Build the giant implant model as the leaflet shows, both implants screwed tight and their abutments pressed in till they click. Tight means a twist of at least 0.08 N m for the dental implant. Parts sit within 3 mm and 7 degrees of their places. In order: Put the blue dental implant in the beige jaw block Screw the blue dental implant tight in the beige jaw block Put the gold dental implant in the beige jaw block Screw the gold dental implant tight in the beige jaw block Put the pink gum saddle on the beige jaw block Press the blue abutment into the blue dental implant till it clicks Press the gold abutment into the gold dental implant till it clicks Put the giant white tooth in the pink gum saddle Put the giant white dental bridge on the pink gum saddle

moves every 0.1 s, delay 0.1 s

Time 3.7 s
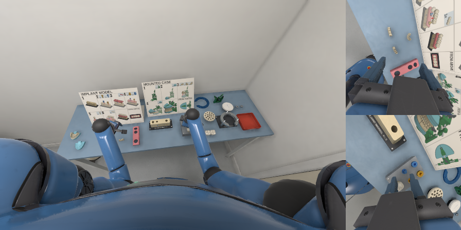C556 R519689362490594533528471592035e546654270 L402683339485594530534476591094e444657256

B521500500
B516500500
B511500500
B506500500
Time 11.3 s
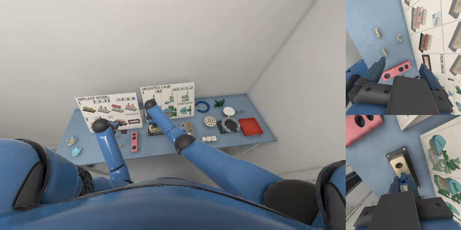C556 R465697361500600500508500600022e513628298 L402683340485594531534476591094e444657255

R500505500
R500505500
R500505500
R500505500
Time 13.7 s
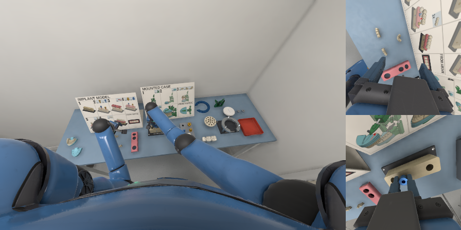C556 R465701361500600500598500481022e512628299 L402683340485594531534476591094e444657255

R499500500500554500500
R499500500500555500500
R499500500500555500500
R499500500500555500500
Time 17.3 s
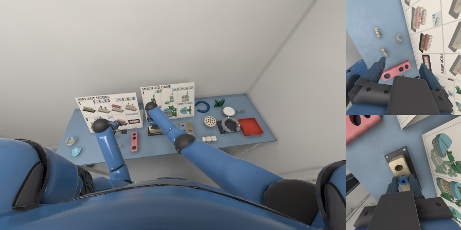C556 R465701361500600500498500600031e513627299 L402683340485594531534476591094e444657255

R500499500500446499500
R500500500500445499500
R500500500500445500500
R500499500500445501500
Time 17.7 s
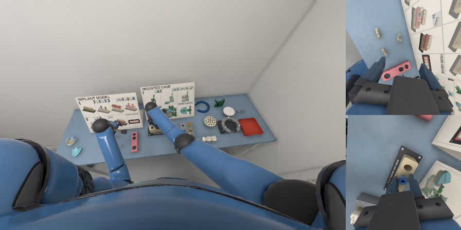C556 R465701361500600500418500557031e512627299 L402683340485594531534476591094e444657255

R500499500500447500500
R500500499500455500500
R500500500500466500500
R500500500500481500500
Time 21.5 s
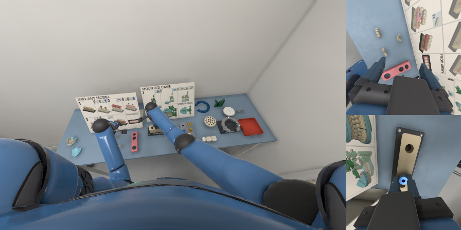C556 R465702361500600500528500404022e513628299 L402683340485594531534476591094e444657255

R500500501500555499500
R500500501500554499500
R500500501500545500500
R500500500501534500515
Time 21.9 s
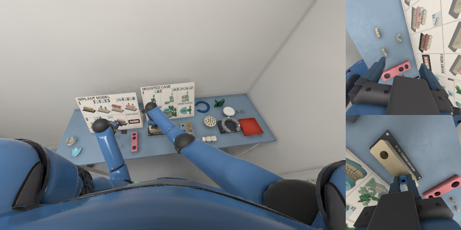C556 R465702361500600500453500412022e512627299 L402683340485594531534476591094e444657255

R500500500500519500509
R500500500500507500500
hold
hold
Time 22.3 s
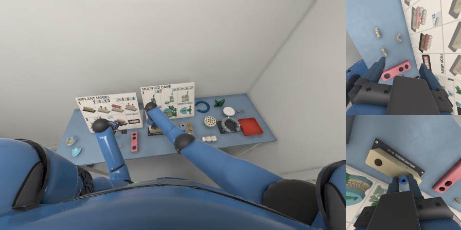C556 R465702361500600500438500421031e512627299 L402683340485594531534476591094e444657255

hold
R500500500500497500500
R501500500500486500500
R500499500500473500500
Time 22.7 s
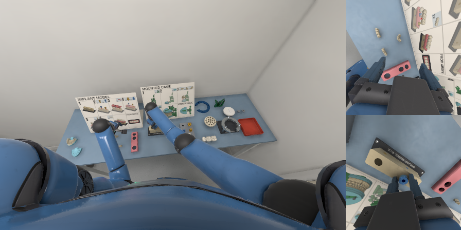C556 R465702361500600500446500416031e512627299 L402683340485594531534476591094e444657255

R500499500500459500500
R500500500500450500500
R500500499500446500500
R500500500500445500500
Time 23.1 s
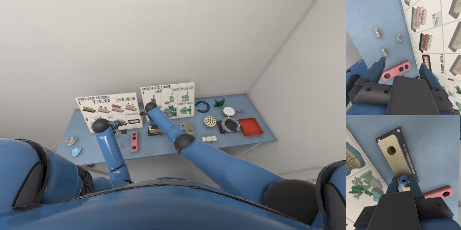C556 R465702361500600500514500401031e512627299 L402683340485594531534476591094e444657255

R500500500500445500500
R500499500500445500500
R500499500500446500500
R500500499500446500500
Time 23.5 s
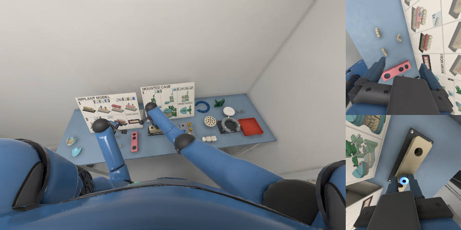C556 R465702361500600500583500444031e512627299 L402683340485594531534476591094e444657255

R500500499500445500500
R500500500500445500500
R501500500500445500500
R501499500500445500500
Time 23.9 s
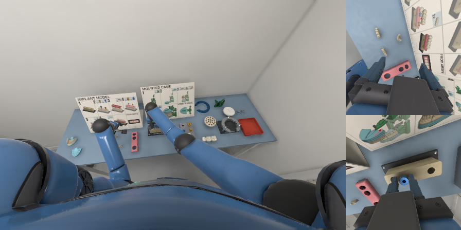C556 R465702361500600500597500524031e513627299 L402683340485594531534476591094e444657255

R500500500500446500500
R500500500500446500500
R500500500500445500500
R500499500500445500500
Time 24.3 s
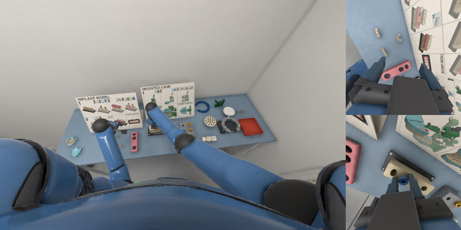C556 R465702361500600500548501588031e512627299 L402683340485594531534476591094e444657255

R500499500500446500500
R500499500501445500500
R500500500501445500500
R500500499500445500500
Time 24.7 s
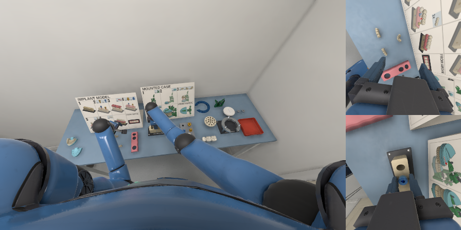C556 R465702361500600500477500597031e512627299 L402683340485594531534476591094e444657255

R500500499500446500500
R500500500500446500500
R500500500500445500500
R500499500500447500500
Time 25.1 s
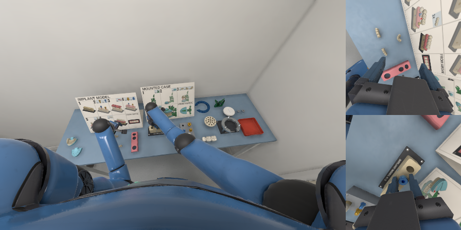C556 R465702361500600500413500549031e512627299 L402683340485594531534476591094e444657255

R500499500500455500500
R500499500500465500500
R500500500500481500500
R500500500500494500500
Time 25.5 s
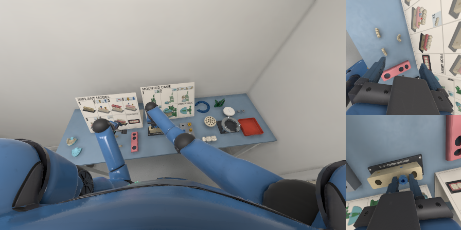C556 R465702361500600500401500488031e512627299 L402683340485594531534476591094e444657255

hold
R500500500500500500469
hold
hold
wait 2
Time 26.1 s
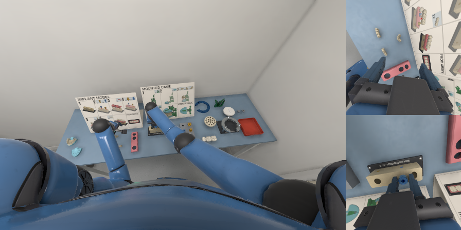C556 R465702362500600500401500487031e512627299 L402683340485594531534476591094e444657255

hold
hold
hold
R500499499500514500500
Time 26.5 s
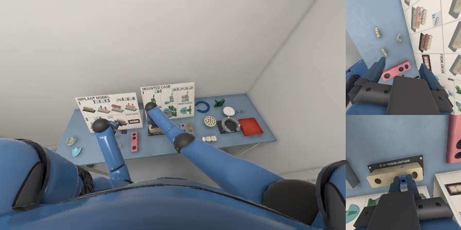C556 R465702362501600500401500487022e512627299 L402683340485594531534476591094e444657255

R500499499501529500500
R499499499500541500500
R499499499500550500500
R499500499501554500500
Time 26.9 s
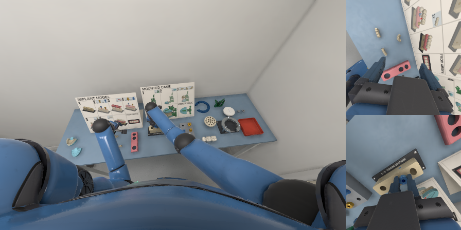C556 R465702361500600500410501544022e512627299 L402683340485594531534476591094e444657255

R499500499500555500500
R499500500500555501500
R498500500500555500500
R498500500500555500500
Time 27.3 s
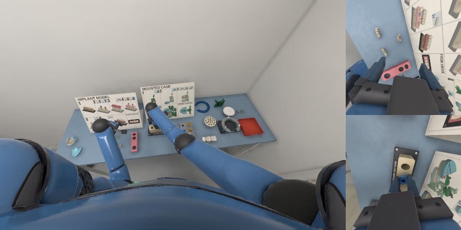C556 R465702361501600500473501596022e512627299 L402682340485594531534476591094e444657255

R498500500501555501500
R498500501500555501500
R498500501500555500500
R498500501501555500500
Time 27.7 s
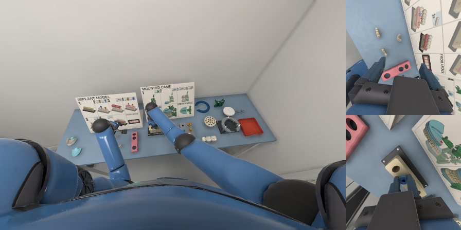C556 R465702361500600499544501590022e512627299 L402682340485594531534476591094e444657255

R498500501501555500500
R498500502501555500500
R498500502501555500500
R499499502501555500500
